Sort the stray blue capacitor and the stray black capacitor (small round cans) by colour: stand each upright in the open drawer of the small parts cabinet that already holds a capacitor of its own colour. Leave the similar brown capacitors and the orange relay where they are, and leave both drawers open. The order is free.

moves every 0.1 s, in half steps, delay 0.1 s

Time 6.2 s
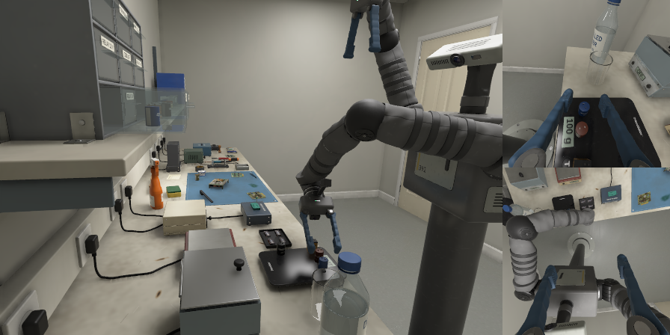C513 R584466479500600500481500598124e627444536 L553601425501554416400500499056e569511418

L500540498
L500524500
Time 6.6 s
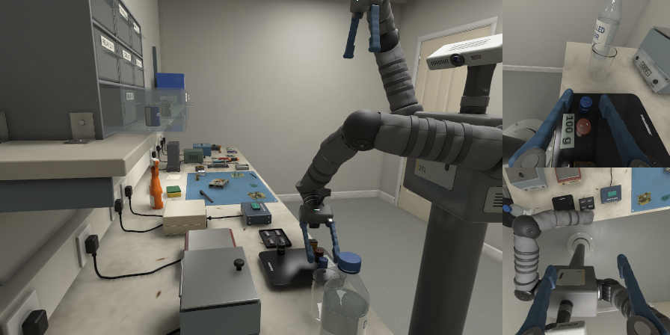C513 R584466479500600500481500598124e627444536 L553607425501554416400500499056e568516419

L500500500502500500460
hold
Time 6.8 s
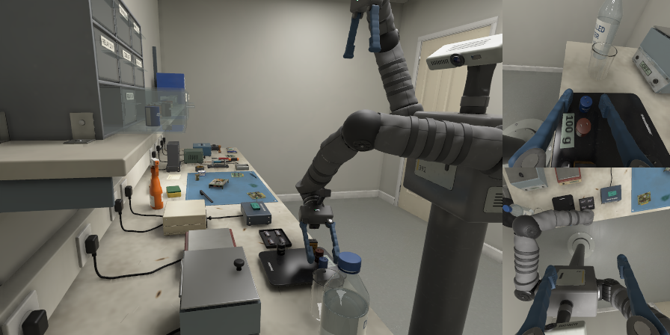C513 R584466479500600500481500598124e627444536 L553607425501554416400500499056e568517419

hold
hold
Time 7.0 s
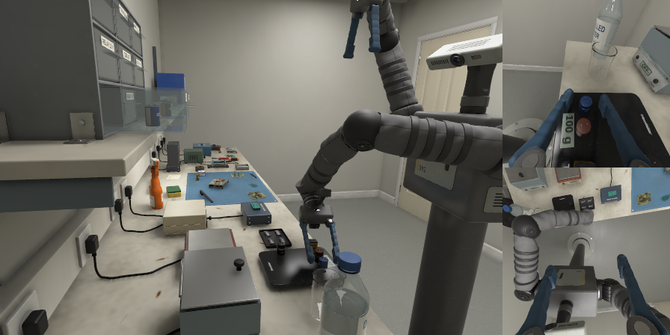C513 R584466479500600500481500598124e627444536 L553607425501555416400500499047e568517418

hold
hold
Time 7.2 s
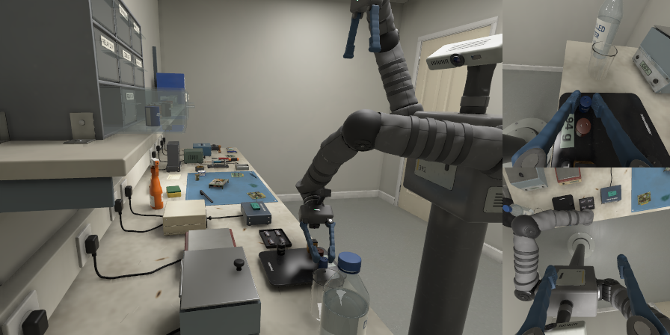C513 R584466479500600500481500598124e627444536 L553607425501555416400500499024e568516418

hold
L500500500498500500492
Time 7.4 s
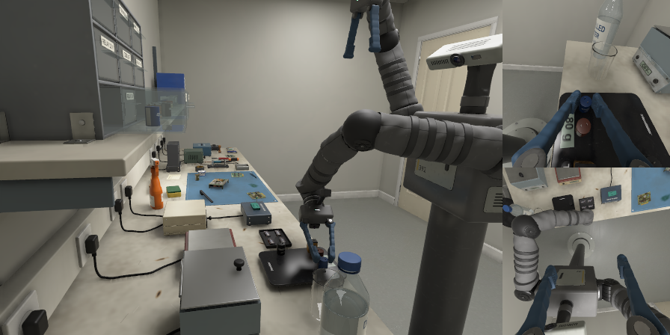C513 R584466479500600500481500598124e627444536 L553607425501555416400500499023e568516418

hold
hold
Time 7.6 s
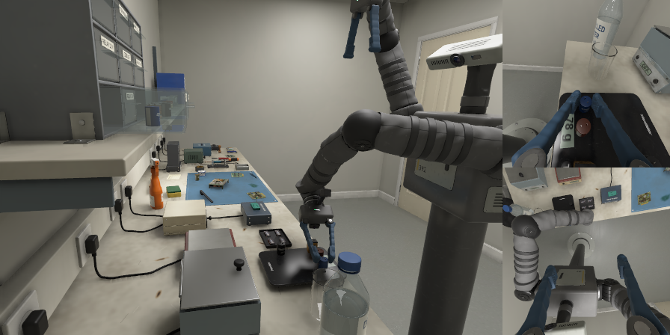C513 R584466479500600500481500598124e627444536 L553607425501555416400500499023e568516418

hold
hold
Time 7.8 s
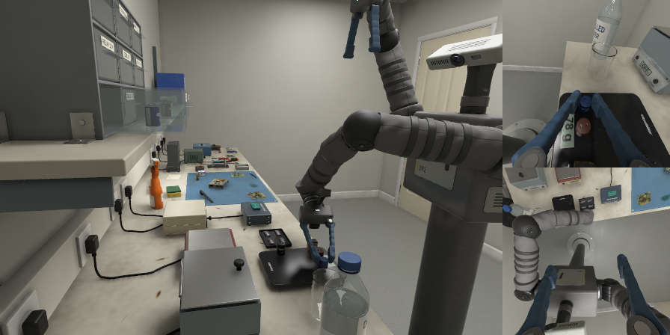C513 R584466479500600500481500598124e627444536 L553607425501554416400500499023e568517419

hold
L500486500
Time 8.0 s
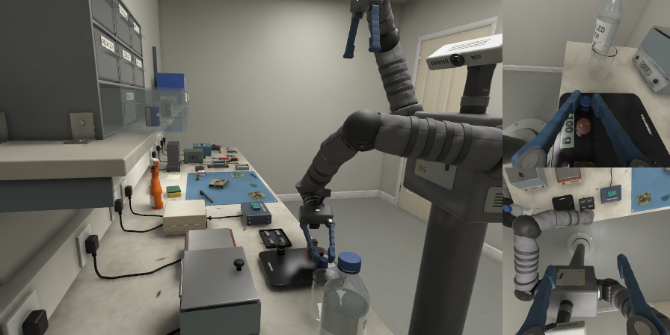C513 R584466479500600500481500598124e627444536 L553607425501554416400500499023e568517419

L500468500
L500438500
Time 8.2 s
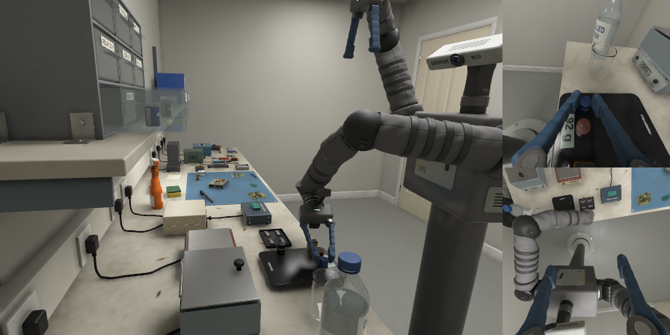C513 R584466479500600500481500598124e627444536 L553607425501554416400500499023e568516419

L498412498
L497382493
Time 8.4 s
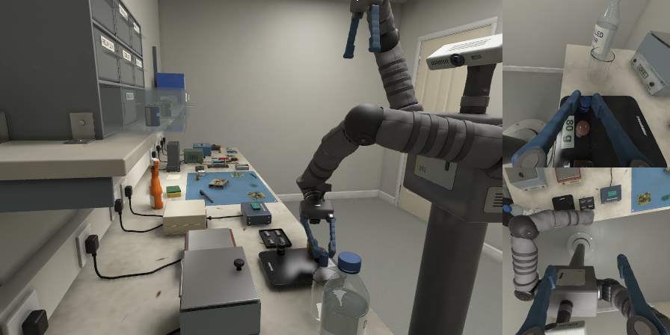C513 R584466479500600500481500598124e627444536 L553602425500554416400500499023e569513418

L496362489
L491348484500500500500
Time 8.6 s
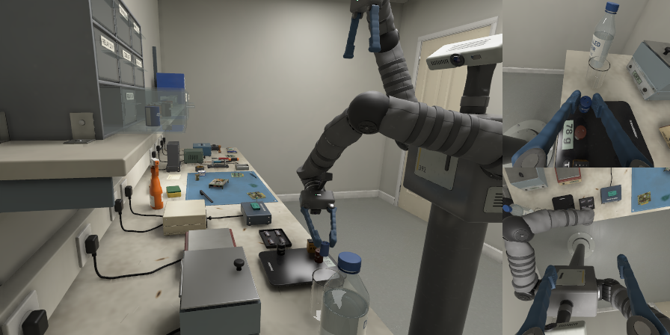C513 R584466479500600500481500598124e627444536 L553592424500555416400500499023e570506417

L486344477500502500500
L481342470498514500500
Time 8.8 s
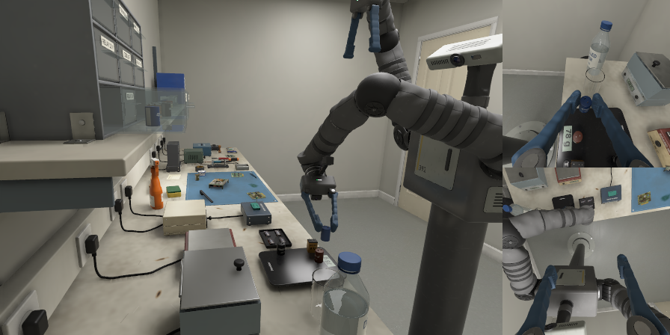C513 R584466479500600500481500598124e627444536 L552580423500555416400500500023e572496415

L477344463498528500500e566374454
L469346458498542500500
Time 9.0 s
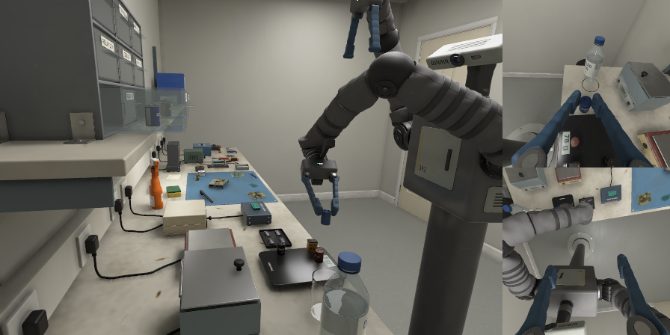C513 R584466479500600500481500598124e627444536 L551567420497555417400500503023e577486412

L464348452498550500500
L461350450498556500500
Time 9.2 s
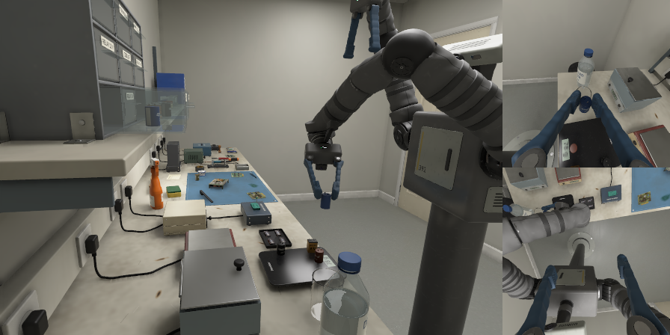C513 R584466479500600500481500598124e627444536 L548555417487555418401500515023e582476408

L457352449498562500500
L451356446498564500500
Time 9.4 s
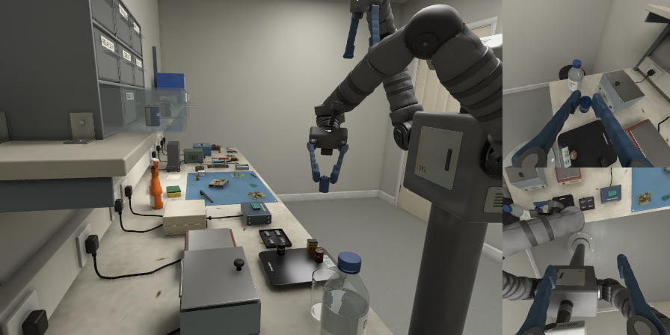C513 R584466479500600500481500598124e627444536 L545543413474555421405500531023e589466401

L446358443498568502500
L440360440500568502500
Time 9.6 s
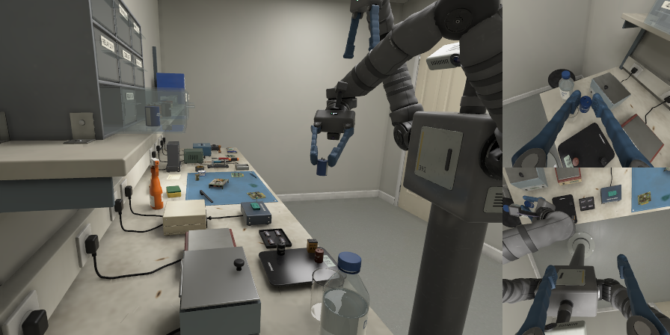C513 R584466479500600500481500598124e627444536 L541531408460555427412500548023e597458392

L436364439500570502500e586488327
L430368438500568502500e569520320
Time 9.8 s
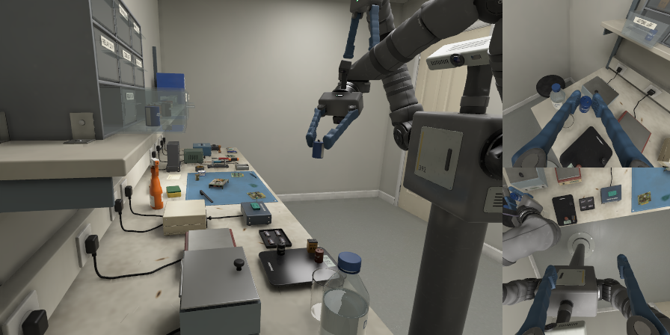C513 R584466479500600500481500598124e627444536 L536520404447555436423500564023e606453381

L425372437500568502500
L416378437500564502500e541566339
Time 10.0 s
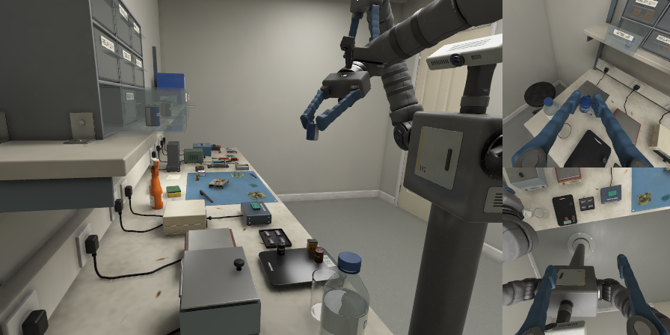C513 R584466479500600500481500598124e627444536 L531509399436555447437500577023e612454366

L410384436500562502500e524576362
L400398436498556502500
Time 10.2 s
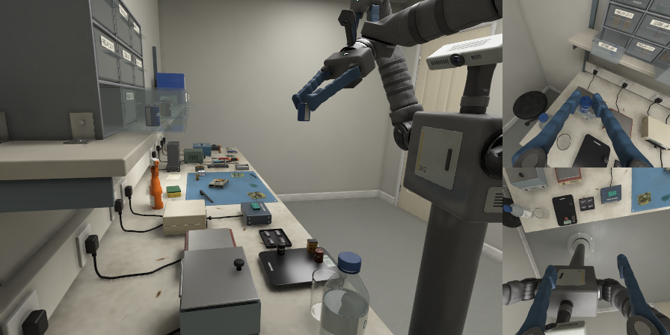C513 R584466479500600500481500598124e627444536 L524499394427556460452500588023e616458353

L395410441497550504500
L397432452499540504500
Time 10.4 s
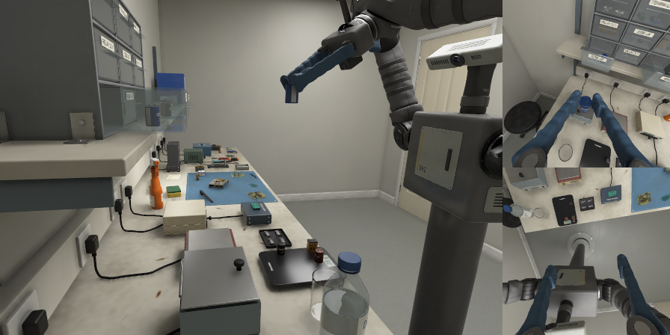C513 R584466479500600500481500598124e627444536 L516491389422556472466500594023e617464343

L407450464499530504500
L423470475500518502500
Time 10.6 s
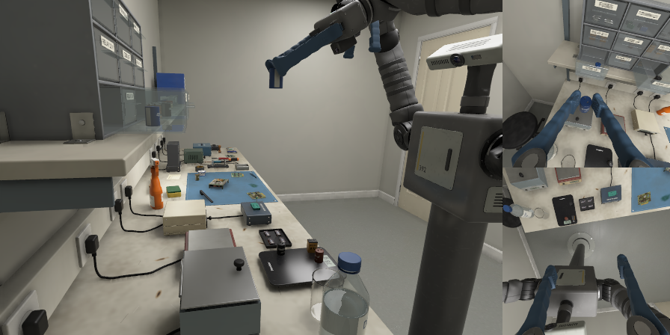C513 R584466479500600500481500598124e627444536 L508485385419555481477500597023e616469338

L444484485
L467492494
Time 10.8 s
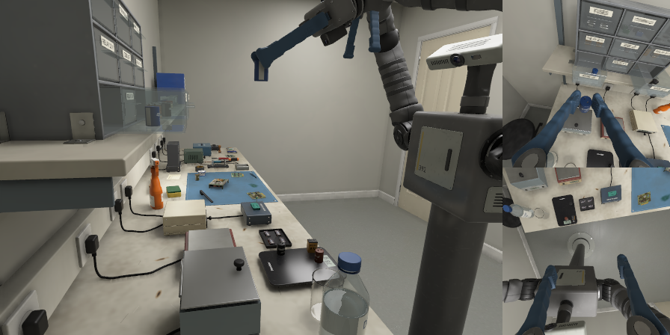C513 R584466479500600500481500598124e627444536 L502483382418555485482500598023e614471338

hold
hold
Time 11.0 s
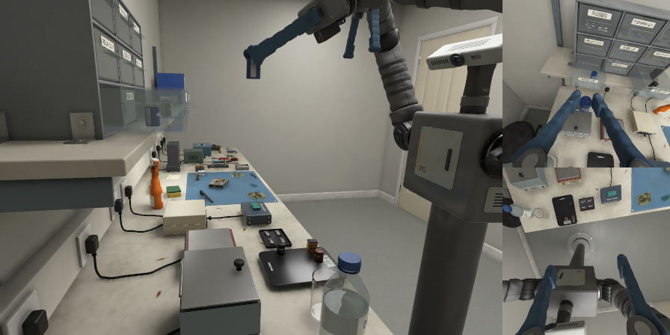C513 R584466479500600500481500598124e627444536 L499482382418555485482500598023e612472339

hold
hold
L484502497
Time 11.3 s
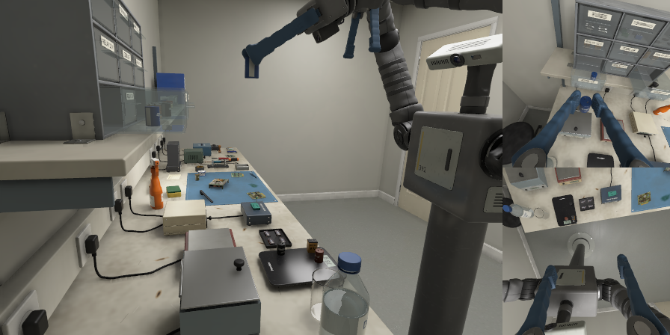C513 R584466479500600500481500598124e627444536 L499482382417555485482500598023e612472339

L467502494
L443502491
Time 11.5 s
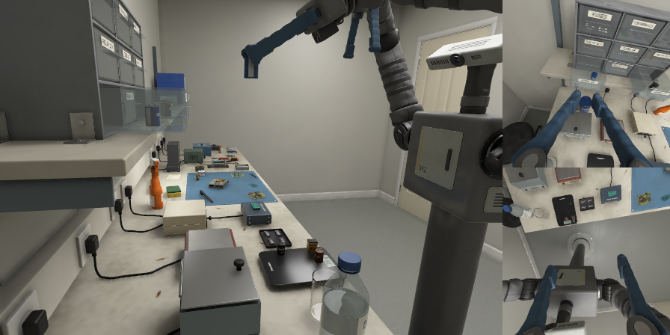C513 R584466479500600500481500598124e627444536 L498482382418555485482500598023e612472339

L427500488
L419500487
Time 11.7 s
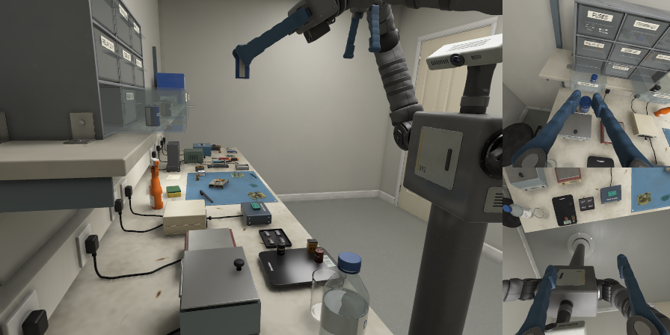C513 R584466479500600500481500598124e627444536 L493482381418555485482500598023e609472340

L417502486
L415502486
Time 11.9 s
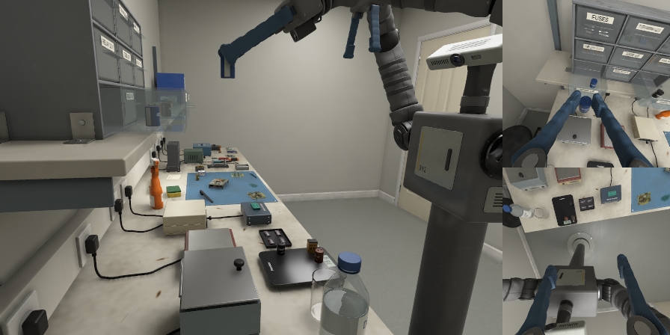C513 R584466479500600500481500598124e627444536 L486483380418555485482500598023e606473343

L415502486
L415502486
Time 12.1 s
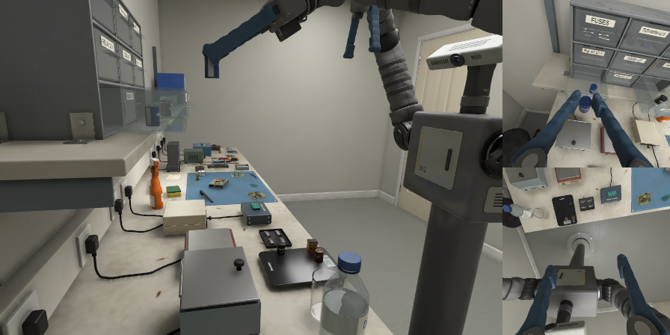C513 R584466479500600500481500598124e627444536 L480483379418555485482500598023e601474346

L417502486
L417502486
